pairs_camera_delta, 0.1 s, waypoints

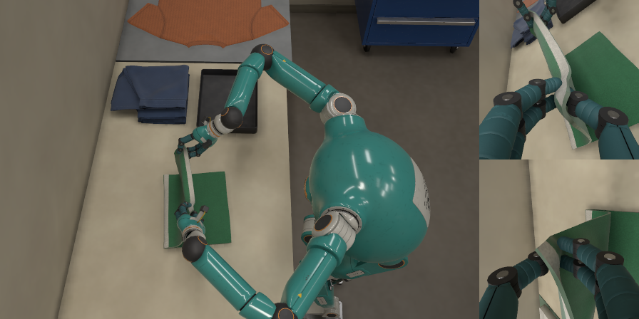R -196 -27 1828, -73 45 51, 67 37 64, 0, tips 0 -10 147, 12 6 148, -12 5 147. L -160 158 1671, -16 -37 91, 79 50 35, 0, tips 0 8 146, 12 -5 147, -12 -5 148. Base. Camera 1651, 0 -58 -81

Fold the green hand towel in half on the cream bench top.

R: position x=-17 y=-4 z=-7 rotation rx=+0.2 ry=+0.4 rz=-0.2 thumb thumb_x=+0 thumb_y=+17 thumb_z=-8 index index_x=+0 index_y=-15 index_z=-7 middle middle_x=+0 middle_y=-11 middle_z=-5 | L: position x=-18 y=-3 z=-8 rotation rx=+1.6 ry=+1.3 rz=-6.4 grip=+1 thumb thumb_x=+0 thumb_y=-16 thumb_z=-7 index index_x=+0 index_y=+10 index_z=-4 middle middle_x=+0 middle_y=+12 middle_z=-6 | base forward=+0 left=+0 turn_left=+0.0
